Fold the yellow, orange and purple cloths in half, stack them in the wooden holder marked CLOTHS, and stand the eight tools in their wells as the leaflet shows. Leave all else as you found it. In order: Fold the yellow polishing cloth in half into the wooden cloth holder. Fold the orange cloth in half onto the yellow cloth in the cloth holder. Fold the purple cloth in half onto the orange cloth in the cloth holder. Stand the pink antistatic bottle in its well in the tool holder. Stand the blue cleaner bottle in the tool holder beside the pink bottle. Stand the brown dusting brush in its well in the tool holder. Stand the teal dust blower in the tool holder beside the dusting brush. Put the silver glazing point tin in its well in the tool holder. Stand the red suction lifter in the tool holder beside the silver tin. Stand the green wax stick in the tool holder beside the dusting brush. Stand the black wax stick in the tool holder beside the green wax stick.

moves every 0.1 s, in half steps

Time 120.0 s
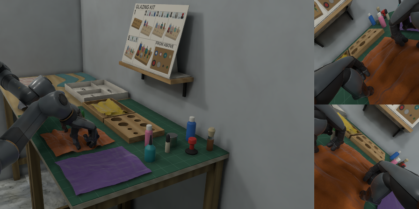C519 R436630504502600502579498561026t517524624i525566625m506567625r487541567e395597401 L413629541501600500410501456028t517477624i525431625m506432625r487460566e318583586

R500508498 L500506500t500499500
Rt500505500i499494500m500494500
Rt500505500i499494500m500494500 Lt500499500
R504510500t500506500i499494500m500494500
Rt500501499i499493499m500494499 Lt501499500
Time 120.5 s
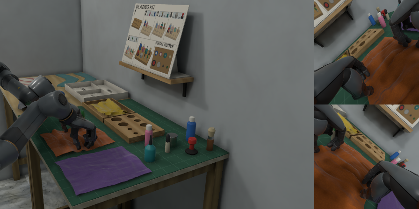C519 R435630504502600502579498561015t517527624i524557625m506559625r487541567e395597401 L413629541501600500410501456027t516476624i525432625m506432625r487460566e318583586

Rt500501499i499493499m500494499 Lt501498500
Ri499494500m500494500
Ri500495500m500495500
Ri500495499m500495500 Lt501498499
Rt501509498m500496498
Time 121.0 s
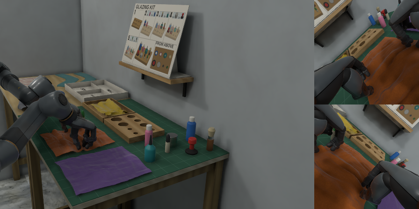C519 R436630504502600502579497561009t517525624i524549624m506553625r487541567e395597401 L413629541501600500410501456027t517476624i525432625m506432625r487460566e318583586

Rt502525493i499489495m500490494r500500498
Rt504537485i499484492m500484490r500500497
Rt505539483i499483492m500485491 Lt501498500
Rr500500497 Lm500499500
Rt505537483i499482491m500485491r500500497
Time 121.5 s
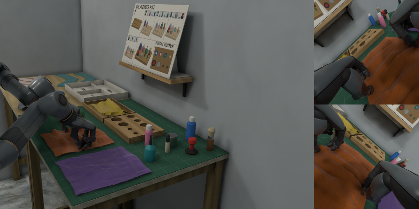C519 R435630504502600502579498561000t517531623i523545623m506548623r487541563e395597401 L413629541502600501410502456025t517474623i525432625m506432624r487460566e318583586

Rt505539482m500484491
Rt505539481m500483490r500500497 Lt500499500
Rt505540481 Li500501500
Rr500500497
Rm500483489r500501497
